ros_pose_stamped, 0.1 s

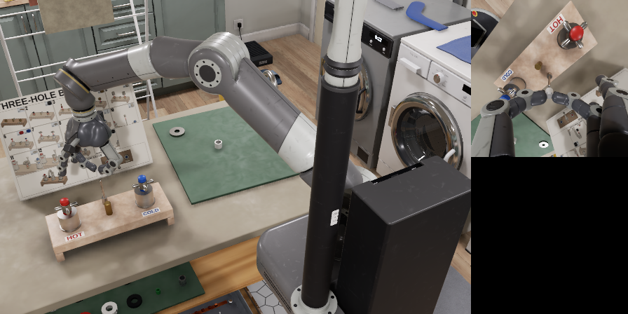R 588 416 180, 0 0 -100, 73 69 0, 8, tips 0 -17 159, 30 94 177, 0 14 160, -30 95 176. Base. Camera -552 558 1054, 71 -35 -61, -45 -89 -2
pose: {position: {x: 0.5880, y: 0.4159, z: 0.1797}, orientation: {x: -0.396, y: -0.918, z: 0.002, w: 0.000}}
gripper: {position: 0.0077}
thumb: {thumb_x: 0.0000, thumb_y: -0.0167, thumb_z: 0.1585}
index: {index_x: 0.0303, index_y: 0.0942, index_z: 0.1766}
middle: {middle_x: 0.0000, middle_y: 0.0143, middle_z: 0.1604}
ring: {ring_x: -0.0303, ring_y: 0.0950, ring_z: 0.1760}
base: {forward: 0.0000, left: 0.0000, turn_left: 0.000}

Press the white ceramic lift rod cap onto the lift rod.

pose: {position: {x: 0.5868, y: 0.4163, z: 0.1695}, orientation: {x: -0.396, y: -0.918, z: 0.004, w: -0.004}}
gripper: {position: 0.0000}
thumb: {thumb_x: 0.0000, thumb_y: -0.0051, thumb_z: 0.1511}
index: {index_x: 0.0303, index_y: 0.0948, index_z: 0.1763}
middle: {middle_x: 0.0000, middle_y: -0.0041, middle_z: 0.1499}
ring: {ring_x: -0.0303, ring_y: 0.0947, ring_z: 0.1761}
